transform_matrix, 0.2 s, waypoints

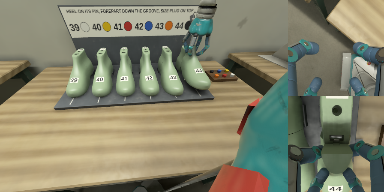R 362 -532 135, 5 -6 -100, -98 -18 -3, 36, tips 0 -26 122, 27 0 122, 0 23 122, -23 0 122. L 385 325 224, 31 0 -95, 71 -66 23, 65, tips 0 39 123, 39 0 123, 0 -39 123, -39 0 123. Base. Head -40 43. Camera 139 -54 310, 56 -47 -68, -65 -76 0
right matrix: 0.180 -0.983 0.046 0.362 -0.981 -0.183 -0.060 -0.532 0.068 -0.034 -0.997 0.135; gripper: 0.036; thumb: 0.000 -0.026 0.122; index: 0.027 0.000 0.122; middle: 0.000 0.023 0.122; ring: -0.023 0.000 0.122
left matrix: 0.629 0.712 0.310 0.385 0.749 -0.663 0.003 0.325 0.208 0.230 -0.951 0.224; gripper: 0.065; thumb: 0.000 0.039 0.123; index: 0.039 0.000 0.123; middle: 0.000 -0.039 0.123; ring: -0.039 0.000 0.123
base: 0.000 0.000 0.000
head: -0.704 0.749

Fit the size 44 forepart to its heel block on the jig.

right matrix: 0.180 -0.983 0.041 0.362 -0.982 -0.182 -0.057 -0.532 0.063 -0.030 -0.998 0.116; gripper: 0.021; thumb: 0.000 0.002 0.106; index: -0.012 -0.002 0.096; middle: 0.002 -0.012 0.097; ring: 0.012 -0.002 0.096
left matrix: 0.630 0.713 0.309 0.385 0.749 -0.663 0.003 0.325 0.207 0.230 -0.951 0.224
head: -0.703 0.749
